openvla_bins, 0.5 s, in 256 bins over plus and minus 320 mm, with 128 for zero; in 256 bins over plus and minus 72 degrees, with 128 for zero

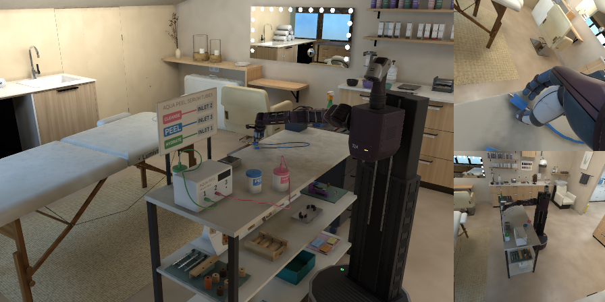R 181 -51 2500, 0 93 36, -2 -36 93, 26, tips 12 20 105, 20 59 106, 6 59 106, -8 34 56, -18 33 50. Base. Camera 1713, 0 -94 -35

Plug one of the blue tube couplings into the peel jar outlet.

128 129 128 128 128 128 82 128 128 128 128 128 128 128 128 128 128 128 128 128 128 128 128 128 128
